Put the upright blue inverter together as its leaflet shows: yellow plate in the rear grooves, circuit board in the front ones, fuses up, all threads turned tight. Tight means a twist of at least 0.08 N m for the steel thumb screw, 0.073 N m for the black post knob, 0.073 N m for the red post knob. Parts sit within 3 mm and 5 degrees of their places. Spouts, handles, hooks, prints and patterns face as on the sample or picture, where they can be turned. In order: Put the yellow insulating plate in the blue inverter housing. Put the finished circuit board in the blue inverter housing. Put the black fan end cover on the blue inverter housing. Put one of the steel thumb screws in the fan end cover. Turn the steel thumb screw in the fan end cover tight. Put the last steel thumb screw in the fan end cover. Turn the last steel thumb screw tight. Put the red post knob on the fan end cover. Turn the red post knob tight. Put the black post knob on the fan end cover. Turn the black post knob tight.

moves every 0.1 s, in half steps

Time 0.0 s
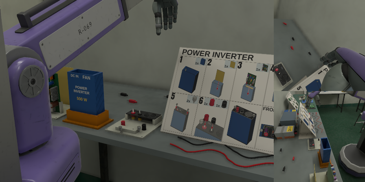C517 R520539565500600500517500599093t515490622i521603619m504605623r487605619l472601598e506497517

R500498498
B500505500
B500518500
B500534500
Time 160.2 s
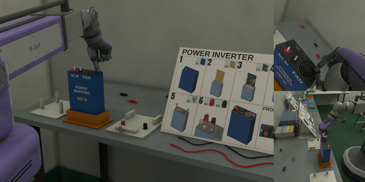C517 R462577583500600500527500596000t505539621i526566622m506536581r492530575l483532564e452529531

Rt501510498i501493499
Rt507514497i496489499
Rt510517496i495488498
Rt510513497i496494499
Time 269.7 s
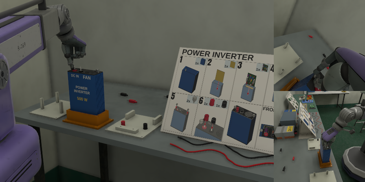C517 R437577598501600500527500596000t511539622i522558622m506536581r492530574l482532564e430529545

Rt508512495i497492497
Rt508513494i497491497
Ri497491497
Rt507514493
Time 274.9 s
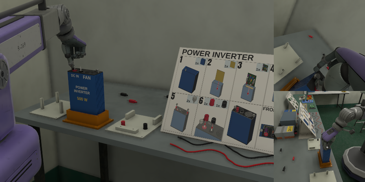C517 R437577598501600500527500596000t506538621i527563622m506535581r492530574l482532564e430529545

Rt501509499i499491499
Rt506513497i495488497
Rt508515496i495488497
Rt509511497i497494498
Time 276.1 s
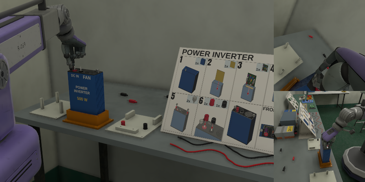C517 R437577598501600500527500596000t516539622i517561622m506535581r492530574l482532564e430529545

Rt501499499i499503500
Rt501496499i498506500
Rt500496499
Rt495498500i503503500
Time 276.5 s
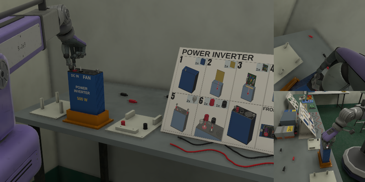C517 R437577598501600500527500596000t516535621i516566622m506535581r492530574l482532564e430529545

Rt490501500i509499500
Rt488505500i511496500
Rt492506500i508495500
Rt498507499i502493499
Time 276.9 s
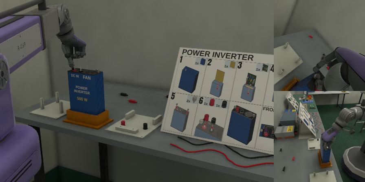C517 R437577598501600500527500596000t506539622i527562622m506535581r492530574l482532564e430529545

Rt504511498i496489498
Rt508515496i495487497
Rt509511497i496493498
hold
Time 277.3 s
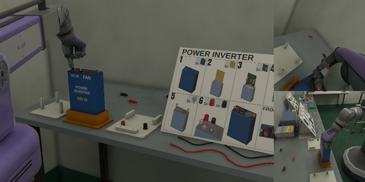C517 R437577598501600500527500596000t509540622i523557621m506536581r492530574l482532564e430529545

Rt508511496i497494498
Rt508512495i497493497
Rt508513494i497492497
Rt508513494i497491497
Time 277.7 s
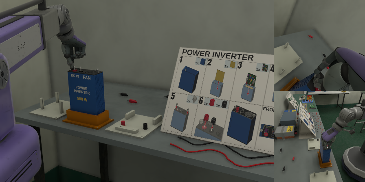C517 R437577598501600500527500596000t513539622i520559622m506535581r492530574l482532564e430529545

Rt507514494i497490497
Rt507514494
hold
Rt501500499i499502500
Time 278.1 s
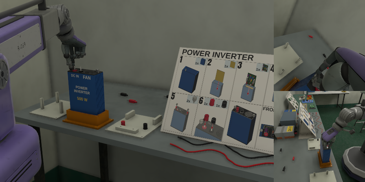C517 R437577598501600500527500596000t517539622i517561622m506535581r492530574l482532564e430529545

Rt500497499i499505500
Rt499496499i499506500
Rt496497500i501504500
Rt491500500i506501500
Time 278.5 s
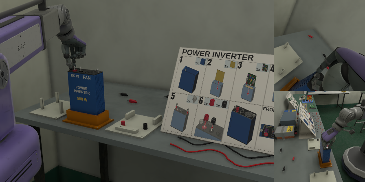C517 R437577598501600500527500596001t515535621i517567622m506534581r492530574l482532564e431529545

Rt488503500i510497500
Rt490506500i510495500
Rt495506499i505493499
Rt502510498i498490498
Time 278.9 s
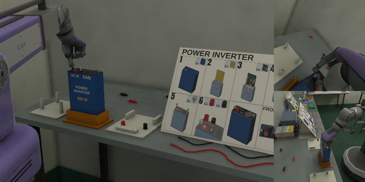C517 R437577598501600500527500596000t506539622i527561622m506535581r492530574l482532564e430529545

Rt507514497i495487497
Rt510511497i495491498
hold
Ri497494498
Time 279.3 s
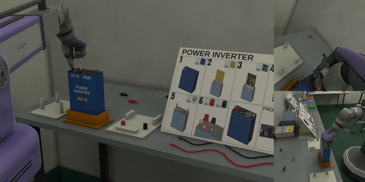C517 R437577598501600500527500596000t510539622i523558622m506536581r492530574l482532564e430529545

Rt508512495
Ri497492497
Rt508513494
Rt508514494i497491497
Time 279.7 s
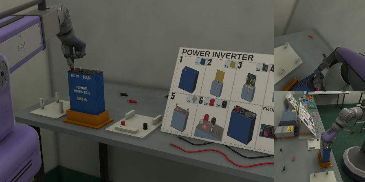C517 R437577598501600500527500596000t512539622i520560622m506535580r492530574l482532564e430529545

Rt508514494i498490497
hold
Rt502501499i498502500
Rt501498499i498504500
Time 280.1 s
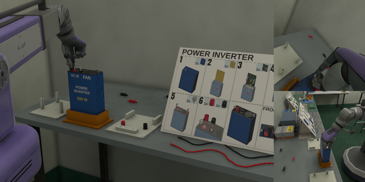C517 R437577598501600500527500596000t516538622i516563622m506535581r492530574l482532564e430529545

Rt501496499i498506500
Rt499497500i500504500
Rt494499500i505502500
Rt489502500i509498500
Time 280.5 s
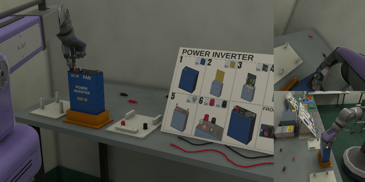C517 R437577598501600500527500596001t512535621i519567622m506534581r492530574l482532564e431529545

Rt488505500i510495500
Rt493506499i507494499
Rt500508499i501492499
Rt506512497i496489497
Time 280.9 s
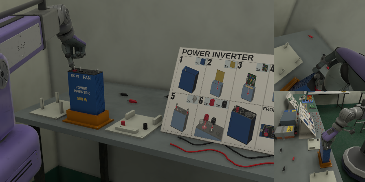C517 R437577598501600500527500596000t507539622i526559621m506536581r492530574l482532564e430529545

Rt508515496i494488497
Rt509511497i496494498
hold
Rt509511496i498494498
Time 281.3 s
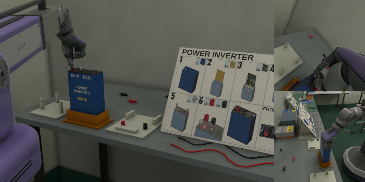C517 R437577598501600500527500596000t510539622i522558621m506536581r492530574l482532564e430529545

Rt508512495i497493498
Rt508513494i497492497
Rt508513494i497490497
hold
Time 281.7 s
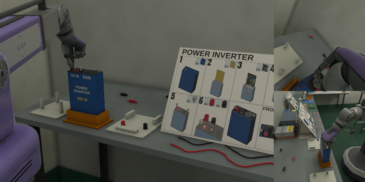C517 R437577598501600500527500596000t514539622i518561622m506535581r492530574l482532564e430529545

Rt507514494
hold
Rt501499499i498503500
Rt499496499i498506500
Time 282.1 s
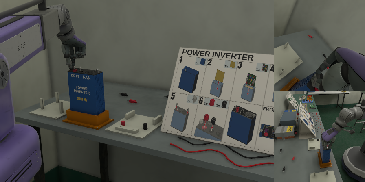C517 R437577598501600500527500596000t517538622i516563622m506534581r492530574l482532564e431529545

Rt499496499
Rt496498500i503503500
Rt491501500i508500500
Rt488504500i511496500
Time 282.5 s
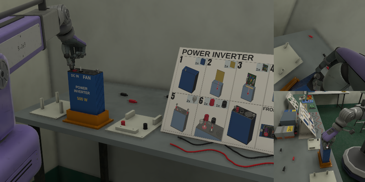C517 R437577598501600500527500596000t511536621i521566622m506534581r492530574l482532564e431529545

Rt490505500i509495500
Rt497507499i503493499
Rt504510498i497490498
Rt507514497i494487497
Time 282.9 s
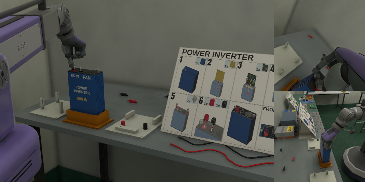C517 R437577598501600500527500596000t507540621i525557621m506536581r492530574l482532564e430529545

Rt509511498i495492498
Rt509511497i497494498
hold
Rt508512495i497494497
